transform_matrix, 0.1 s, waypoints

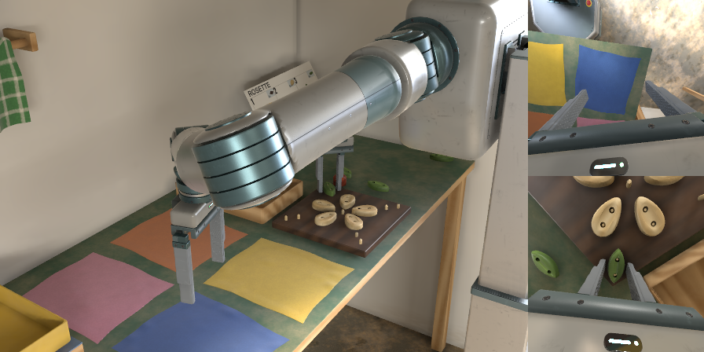R 500 -304 37, 1 -1 -100, 72 70 0, 47. L 337 472 222, 0 0 -100, -26 96 0, 128. Base. Camera -330 1215 890, 52 -74 -43, -82 -57 -2
right matrix: -0.697 0.717 0.006 0.500 0.717 0.697 -0.007 -0.304 -0.009 -0.001 -1.000 0.037; gripper: 0.047
left matrix: -0.964 -0.265 0.002 0.337 -0.265 0.964 -0.001 0.472 -0.001 -0.002 -1.000 0.222; gripper: 0.128
base: 0.000 0.000 0.000

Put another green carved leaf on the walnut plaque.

right matrix: -0.691 0.723 0.000 0.500 0.723 0.691 -0.001 -0.304 -0.001 0.000 -1.000 0.041
left matrix: -0.967 -0.256 0.004 0.336 -0.256 0.967 0.000 0.472 -0.003 -0.001 -1.000 0.222
